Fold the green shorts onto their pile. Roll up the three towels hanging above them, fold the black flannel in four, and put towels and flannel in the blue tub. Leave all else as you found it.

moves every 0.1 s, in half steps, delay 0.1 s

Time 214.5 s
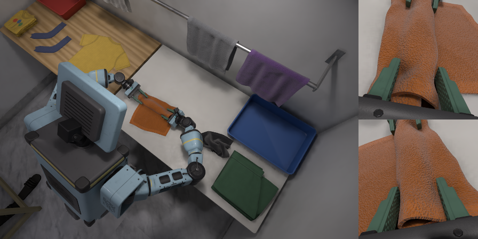C570 R462816370429545554560500580050e506769267 L426816392572545446440500420049e317764399

R500504500497500500497 L500504500500500503497
hold
hold
hold
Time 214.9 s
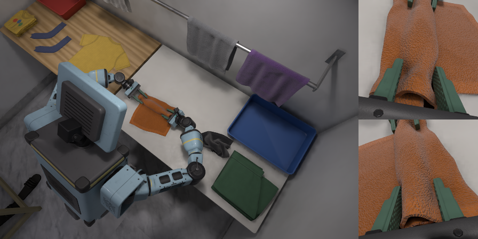C570 R462816370429545554560500580042e506769267 L426816392572545447440500420042e317764400

R500504500500500500495 L499504498500500500495
L500504500
R500504500497500500497 L498504501498500501497
hold
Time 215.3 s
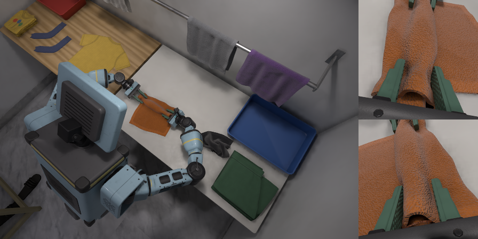C570 R462816370429545554560500580034e506769267 L426815392572545447441500420035e317764399

hold
L499504498
R500504500500500500495 L499504498501500502495
L500504500
R500504500497500500497 L500504500501500502497
